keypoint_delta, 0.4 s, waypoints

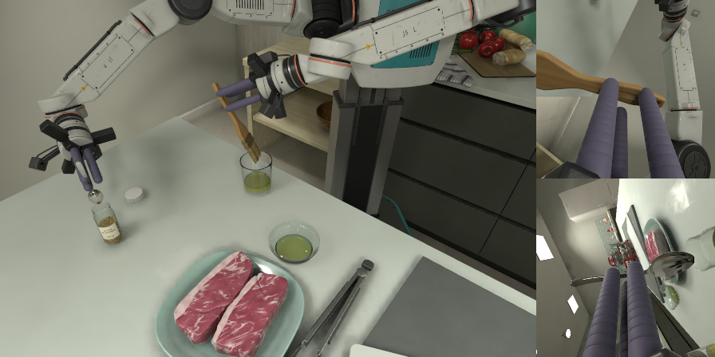R -358 445 544, 50 21 -84, -52 85 -10, 12. L -99 372 737, -87 43 23, -49 -78 -39, 27. Camera 620, -1 63 77, 100 2 0

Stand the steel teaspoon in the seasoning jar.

R500524499497503499502495500 L506551497513522511486479490
